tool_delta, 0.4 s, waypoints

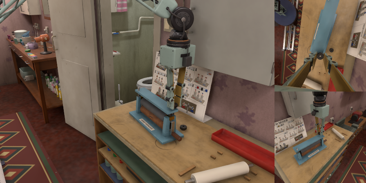R 157 406 862, 0 100 0, 79 0 61, 30. Base. Camera 591, 0 38 92, 100 0 0

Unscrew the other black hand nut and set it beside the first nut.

R501501499500500454470
